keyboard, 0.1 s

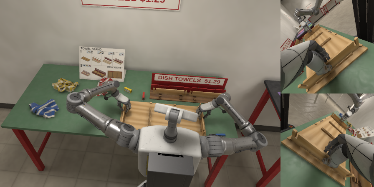R 491 1295 1079, -4 100 3, -100 -4 3, 16, tips 16 34 134, 27 67 136, 6 66 135, -11 65 131. L -105 1291 1139, 5 100 -7, -96 7 28, 15, tips 16 -34 133, 24 -67 136, 7 -64 135, -12 -62 131. Base. Camera 1363, 1 70 72, 100 -1 0

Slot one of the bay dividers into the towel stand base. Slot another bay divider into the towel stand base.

R> d1 r10 z5 thumb 1 1 -1 index 0 -1 0 L> d1 r10 s1 z6 thumb 1 -1 0 index 0 2 0 ring 0 -2 0
